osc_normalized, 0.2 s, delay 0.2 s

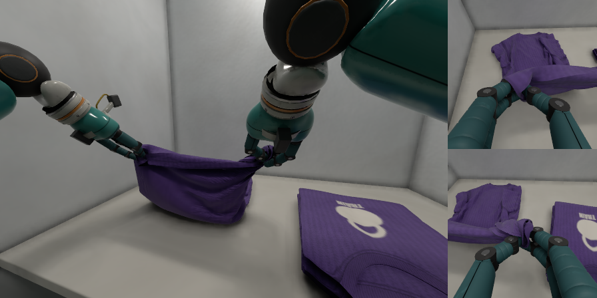R 509 -54 222, 76 -3 -65, -4 -100 0, 0, tips 0 -3 145, 12 4 147, -12 2 146. L 572 271 212, 71 -26 -66, -34 -94 1, 0, tips 0 5 146, 12 -4 148, -12 -6 147. Base. Head 5 10. Camera 201 8 292, 98 9 -17, 9 -100 0

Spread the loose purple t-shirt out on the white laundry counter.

[0.032, -0.006, -0.002, 0.000, 0.000, 0.000, 1.00, 0.000, 0.000, 0.000, 0.000, 0.000, 0.000, 0.000, 0.000, 0.000, 0.024, -0.002, 0.003, 0.000, 0.000, 0.000, 1.00, 0.000, 0.000, 0.000, 0.000, 0.000, 0.000, 0.000, 0.000, 0.000, -0.027, 0.006, 0.000, 0.000, 0.000]
